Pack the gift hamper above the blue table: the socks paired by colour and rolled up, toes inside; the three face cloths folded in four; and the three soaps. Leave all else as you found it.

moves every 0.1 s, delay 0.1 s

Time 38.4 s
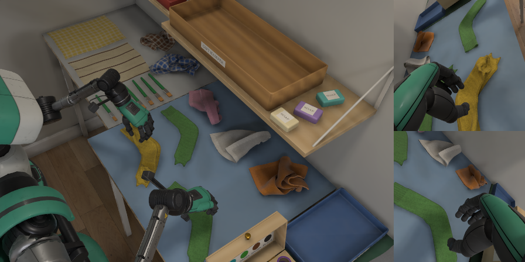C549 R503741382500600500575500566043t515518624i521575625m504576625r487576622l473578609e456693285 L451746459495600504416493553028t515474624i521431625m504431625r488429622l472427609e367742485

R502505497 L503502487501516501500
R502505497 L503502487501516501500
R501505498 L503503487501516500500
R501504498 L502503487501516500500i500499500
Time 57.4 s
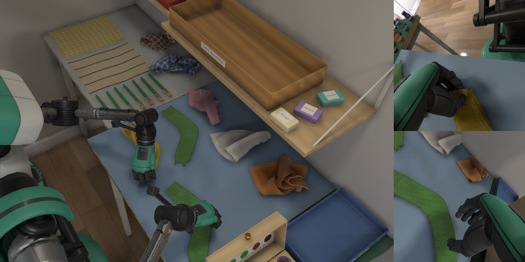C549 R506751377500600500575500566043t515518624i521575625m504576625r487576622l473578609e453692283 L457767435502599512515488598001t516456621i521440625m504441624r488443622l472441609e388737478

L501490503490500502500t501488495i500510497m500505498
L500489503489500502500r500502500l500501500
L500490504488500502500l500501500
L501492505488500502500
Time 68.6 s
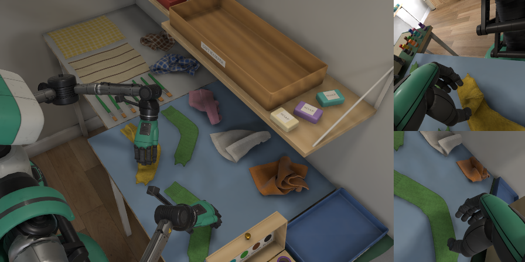C549 R506751377500600500575500566043t515518624i521575625m504576625r487576622l473578609e453692283 L459752444501599510515490598045t515483625i521423626m504423625r488422622l472421609e389718488

L498502486511500498500
L498501490508500498500
L498501495504500499500
hold
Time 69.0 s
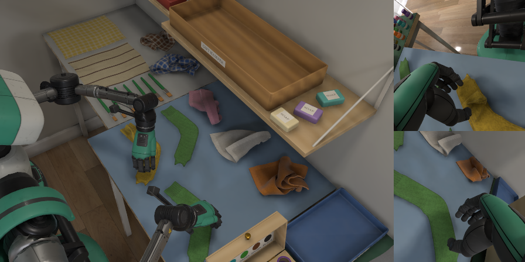C549 R506751377500600500575500566043t515518624i521575625m504576625r487576622l473578609e453692283 L458753440504597525515474596045t515483625i521423626m504423625r488422622l472421609e391717487

hold
L500499501
L502500509
L504502519t500501500
L505504529
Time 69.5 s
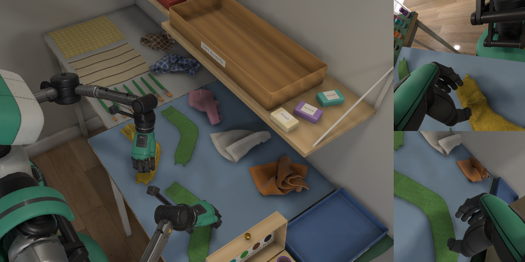C549 R506751377500600500575500566043t515518624i521575625m504576625r487576622l473578609e453692283 L458753441504597525515474596045t515483625i521423626m504423625r488422622l472421609e391717487

L506505534i500499500m500499500r500499500l501499500
L506506532
L505507526t500501500l500499500
L503508520500500501500
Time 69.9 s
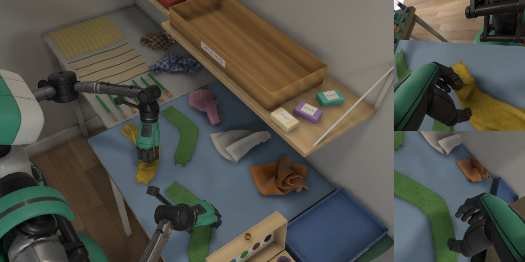C549 R506751377500600500575500566043t515518624i521575625m504576625r487576622l473578609e453692283 L461756455504597525515475596047t515484625i521422626m504422625r488422622l473420609e388716489

L502509513t500502500i500498500m500498500r500498500l500498500
L501511505499500500500
L500512499t500502500i500498500r500498500
L499511495t500503500i500498500m500498500r500498500l500498500
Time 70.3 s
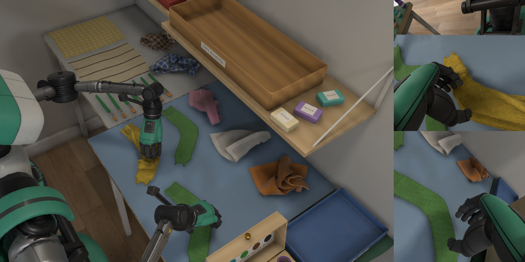C549 R506751377500600500575500566043t515518624i521575625m504576625r487576622l473578609e453692283 L462760459503597524515476596050t515485625i521421626m504420625r488420622l473418609e388718489

L499509493i500498500r500498500
L498505491t500503500i500497500m500497500r500497500l500497500
L498501491499500500500
L498500490t500502500i500497500m500496500r500498500l500498500
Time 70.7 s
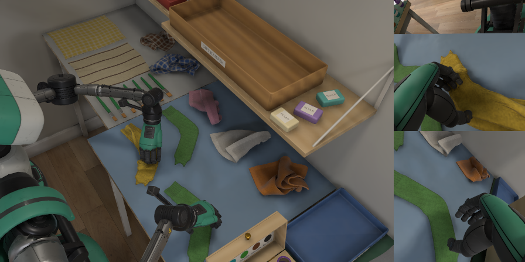C549 R506751377500600500575500566043t515518624i521575625m504576625r487576622l473578609e453692283 L461763457503597524515476596054t515488625i521419626m504419625r488418622l472415609e388719489

L498500489499500500500t500502500m499496500r500498500
L498500488t500503500i500497500m499495500r500497500l500498500e501499499
L498500488499500500500m499495500l500498500e501499499
L498500488t500503500i500497500m500495500r500498500l501499500e501500499
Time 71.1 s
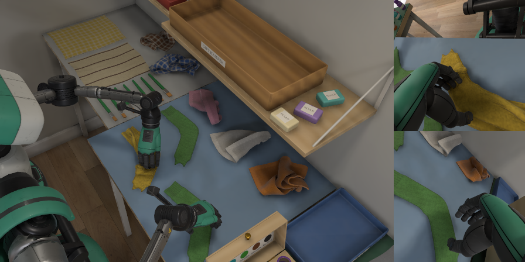C549 R506751377500600500575500566043t515518624i521575625m504576625r487576622l473578609e453692283 L460763452503597522515477596061t515491625i521415626m504415625r488414622l472412609e388720488

L498500488498500501500i500497500m500495500r500498500
L498500488l500499500
L498500488t500502500m500496500r500498500
L497500488l499498500
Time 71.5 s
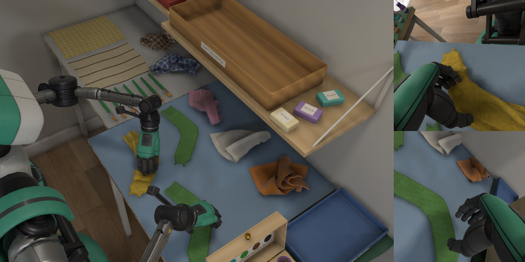C549 R506751377500600500575500566043t515518624i521575625m504576625r487576622l473578609e453692283 L460763447503598520515479597067t515493625i521412626m504411625r488412622l473411609e389720488

L497501488499500500500i500499500
L497501488m501499501l500499500
L497501488499500500500i500499500r500499500
L497501489
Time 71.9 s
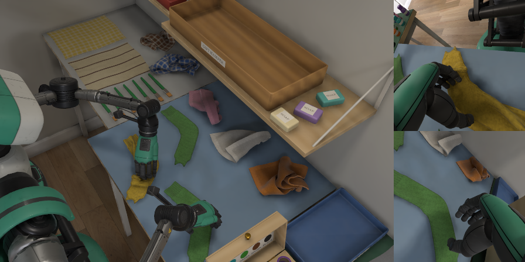C549 R506751377500600500575500566043t515518624i521575625m504576625r487576622l473578609e453692283 L459763442503598519515480597069t514495625i521412626m504410625r487411622l472410609e389721487

L497501489499500500500t501501500i500499500m500498500r500499500l500499499
L498501489
L498501489t500502500i500498500m500497500r500499500l500498500
L498500490499500500500l501501501
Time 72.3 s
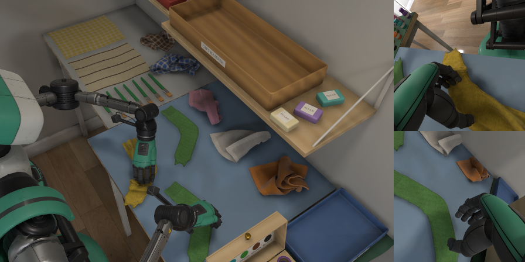C549 R506751377500600500575500566043t515518624i521575625m504576625r487576622l473578609e453692283 L458764437503598518515482597070t515495625i521411626m504410625r487410622l472409608e390723486

L498500490
L498498491499500500500l500499500
L499496492
L499494495499500501500
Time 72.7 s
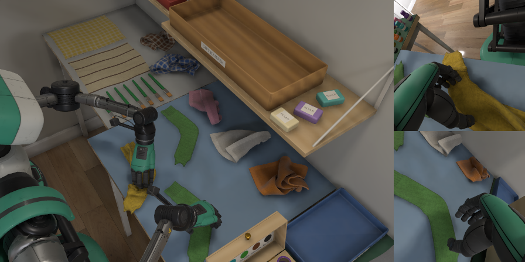C549 R506751377500600500575500566043t515518624i521575625m504576625r487576622l473578609e453692283 L457763433503599517515483597072t515497625i521410626m504409625r487410622l473409609e390723485

L499494497
L500496498499500500500m500501500
L500498499m500502500
hold
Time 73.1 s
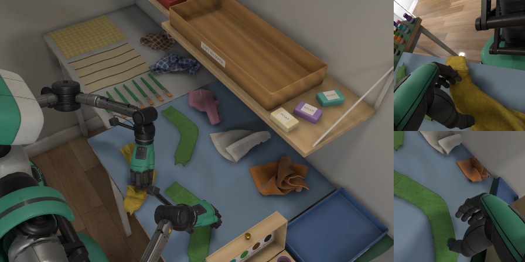C549 R506751377500600500575500566043t515518624i521575625m504576625r487576622l473578609e453692283 L457761431502599515515484598073t515497625i521410626m504408625r487410622l473408608e391723485

hold
hold
L498497495502503499500t500499500r500503500l500503501
L497493489505505499500t500493500i500503500m500502500r500505500l500505501
L495490481507508498500t500496500m500504500r500502500l500502501
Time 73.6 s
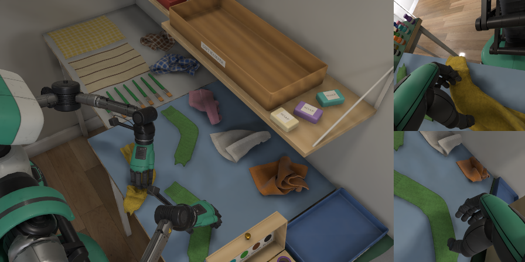C549 R506751377500600500575500566043t515518624i521575625m504576625r487576622l473578609e453692283 L457761431503599516516483597072t515497625i521410626m504410625r487410622l473409608e391723484

L493489476509511497500t500496500m500502500r500503500l500501500
L492490474510512496500t500500499m500502500l499498499
L491491475510512496500t500497500i500504500m500505500r500504500l499501499
L491494475510512497500t500497500l499499499
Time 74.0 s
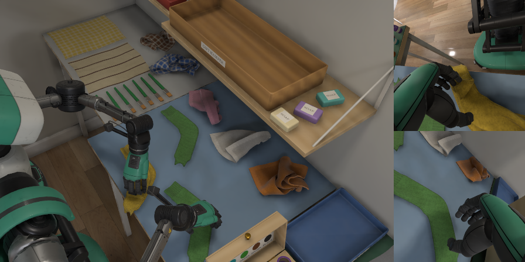C549 R506751377500600500575500566043t515518624i521575625m504576625r487576622l473578609e453692283 L454757422510596528529471591064t515492624i521413626m504413625r487415622l473415610e397719480

L490497475510512497500t500495500i500504500m500505500r500504500l499498499e516488486
L488501474510511495500i500504500l499497498
L486504473510510494500t500496500i500502500r500503500l499501498
L485507471510510494500t501489499i500506499m500504499
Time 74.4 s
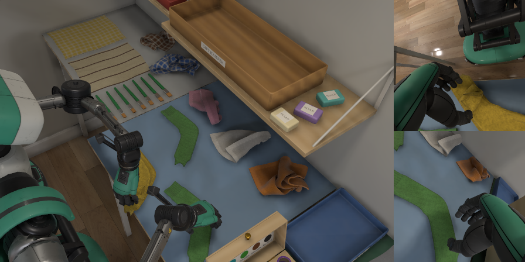C549 R506751377500600500575500566043t515518624i521575625m504576625r487576622l473578609e453692283 L450756410523589540543454578053t515487624i521418626m504419625r488419622l473417611e405715473

L485509472510510493500t500497500i500504500m500504500r500503500l500497498
L488511478510510493500t500497500m500502500l500501499
L491512486509509494500t500492499i500505500m500503500l500503500
L495515493506505496500t500502500i500501500m499501500
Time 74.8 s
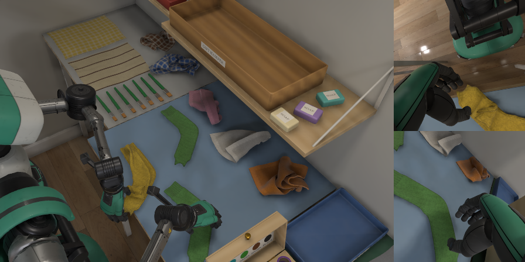C549 R506751377500600500575500566043t515518624i521575625m504576625r487576622l473578609e453692283 L446759401536580548547440565044t515481624i521422626m505422625r488422622l473417609e409714466

L498517498503502498500
L500518500501500499500
L500517501501500499500
L501512502
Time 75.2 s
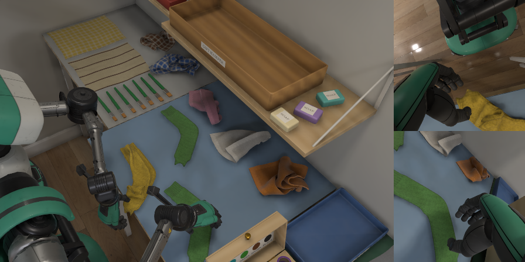C549 R506751377500600500575500566043t515518624i521575625m504576625r487576622l473578609e453692283 L445766399541575552547434558044t515483624i521424626m504423625r488422622l472421609e410716464

L502506503500500499500
L504502506
L506500508
L507499508
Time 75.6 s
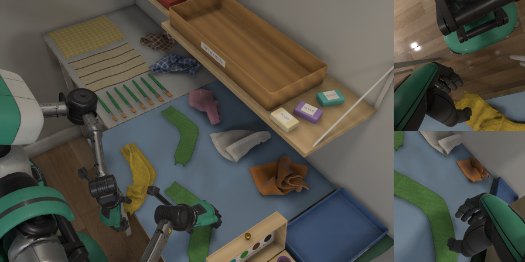C549 R506751377500600500575500566043t515518624i521575625m504576625r487576622l473578609e453692283 L446769401542574552547433558045t515483624i521424626m504423625r488422622l472421609e409716464

L505499506
L503499503
L501499501
hold
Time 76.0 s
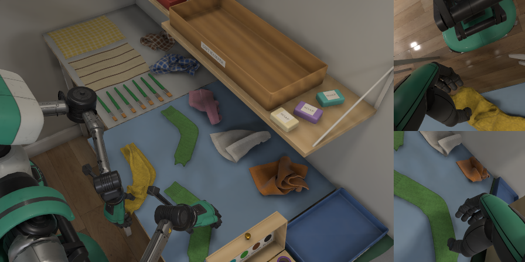C549 R506751377500600500575500566043t515518624i521575625m504576625r487576622l473578609e453692283 L448769403542574552546433558045t515483624i521424626m504423625r488422622l472421609e409716466

hold
L500499502500502500500
L501499503500504500500
L502499505500506500500
L502499506500508500500
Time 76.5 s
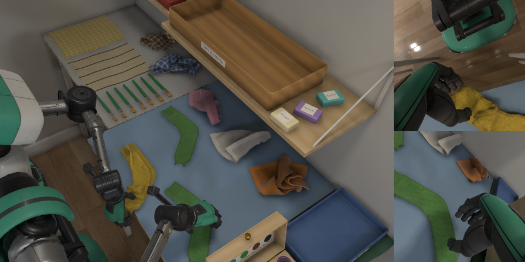C549 R506751377500600500575500566043t515518624i521575625m504576625r487576622l473578609e453692283 L448769404543574551548433557045t515483624i521424626m504423625r488422622l472421609e409715467

L502499505501509500500
L502499504501509500500
L501498503500507500500
L500497502500505500500
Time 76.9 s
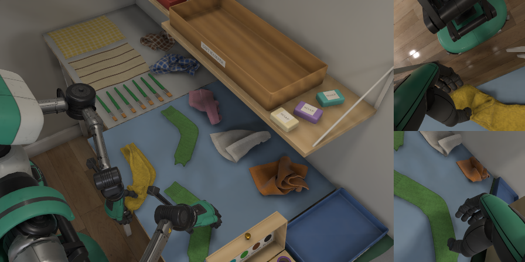C549 R506751377500600500575500566043t515518624i521575625m504576625r487576622l473578609e453692283 L450768406550574545555433549045t515483624i521424626m504423625r488422622l472421609e408714469

L500495501
L500493500
L501492500
L501492500
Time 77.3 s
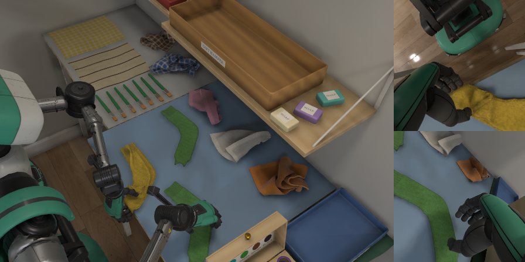C549 R506751377500600500575500566043t515518624i521575625m504576625r487576622l473578609e453692283 L450766406551574543557433547045t515483624i521424626m504423625r488422622l472421609e408713469

L501492501500499500500
L500492501
L500493502500498500500
L501495502500497500500
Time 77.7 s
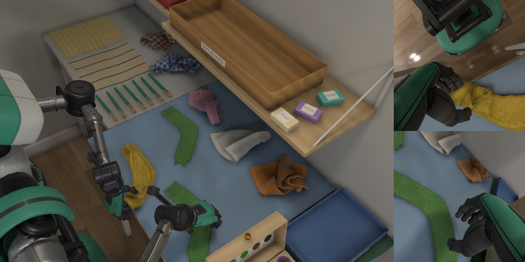C549 R506751377500600500575500566043t515518624i521575625m504576625r487576622l473578609e453692283 L450763407551574544556433548045t515483624i521424626m504423625r488422622l472421609e408712470

L502497503500496500500
L503499504500494500500
L504499506500493500500
L505499506500493500500
